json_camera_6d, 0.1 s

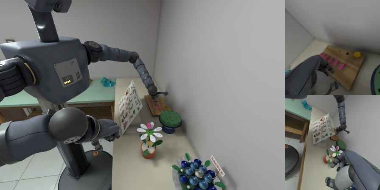R -137 173 460, -5 84 54, 38 -48 79, 17, tips 15 24 124, 16 69 125, 6 43 74, -10 40 66, -21 39 60. L 119 71 1114, 1 83 56, -29 53 -79, 12, tips 16 -28 125, 15 -66 126, 6 -43 74, -9 -41 66, -21 -39 60. Base. Camera 802, 5 -84 -53
{"right": {"position": [-0.137, 0.173, 0.460], "rotation": [-0.922, -0.241, 0.301, 0.384, -0.482, 0.788], "gripper": 0.017, "thumb": [0.015, 0.024, 0.124], "index": [0.016, 0.069, 0.125], "middle": [0.006, 0.043, 0.074], "ring": [-0.010, 0.040, 0.066], "little": [-0.021, 0.039, 0.060]}, "left": {"position": [0.119, 0.071, 1.114], "rotation": [0.956, 0.160, -0.248, -0.295, 0.533, -0.793], "gripper": 0.012, "thumb": [0.016, -0.028, 0.125], "index": [0.015, -0.066, 0.126], "middle": [0.006, -0.043, 0.074], "ring": [-0.009, -0.041, 0.066], "little": [-0.021, -0.039, 0.060]}, "base": [0.000, 0.000, 0.000]}

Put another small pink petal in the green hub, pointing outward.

{"right": {"position": [-0.137, 0.174, 0.460], "rotation": [-0.922, -0.242, 0.301, 0.384, -0.482, 0.788], "gripper": 0.017, "thumb": [0.015, 0.024, 0.124], "index": [0.015, 0.069, 0.125], "middle": [0.006, 0.044, 0.074], "ring": [-0.010, 0.040, 0.066], "little": [-0.021, 0.039, 0.060]}, "left": {"position": [0.128, 0.066, 1.153], "rotation": [0.999, 0.018, -0.034, -0.038, 0.581, -0.813], "gripper": 0.013, "thumb": [0.015, -0.027, 0.125], "index": [0.016, -0.066, 0.126], "middle": [0.006, -0.044, 0.074], "ring": [-0.009, -0.041, 0.066], "little": [-0.021, -0.039, 0.060]}, "base": [0.000, 0.000, 0.000]}
